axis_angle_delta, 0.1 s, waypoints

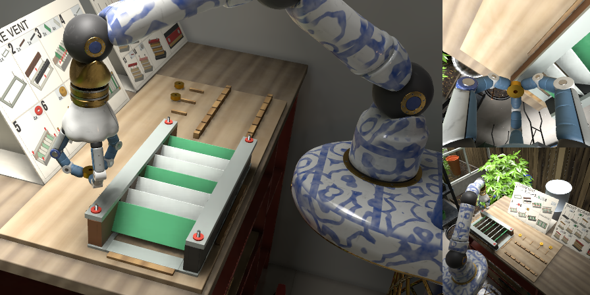R 546 326 123, 0 0 -100, -98 -18 0, 20, tips 0 -19 132, 15 9 131, -15 9 131. Camera 147 1092 707, 19 -84 -51, -96 -28 9

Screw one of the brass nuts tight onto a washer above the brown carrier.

position: -2.0 2.5 0.9; rotation: 0.00 0.00 1.00 12.8; gripper: 0.5; thumb: 0.0 0.8 -0.5; index: -1.0 -0.7 -0.7; middle: 1.0 -0.6 -0.7
